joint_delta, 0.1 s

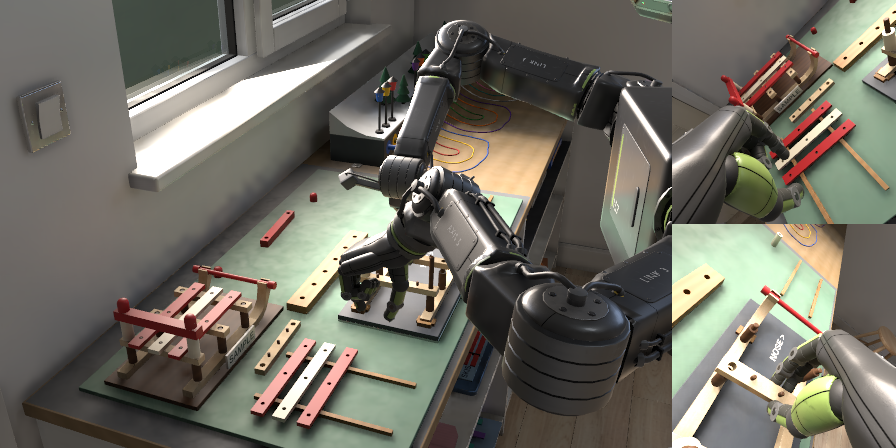R joints 106 25 -122 106 -82 100 1, 402 -195 94, 1 -1 -100, -27 -96 1, 13, tips 15 32 124, 23 60 125, 6 61 125, -10 43 56, -22 42 51. L joints 98 52 -93 126 66 -67 56, 441 121 185, 0 0 -100, -91 42 0, 17, tips 15 -25 124, 15 -69 125, 6 -44 74, -10 -40 66, -21 -39 59. Torso joints 335. Base. Camera 367 988 763, 13 -88 -46, -99 -13 -2

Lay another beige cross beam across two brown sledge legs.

R497499499499497497501487t502518494i499491497m500492497r500500500l501499501 L500500500500500500500501t500500500i500500500m500500500r500500500l500500500 B500500500
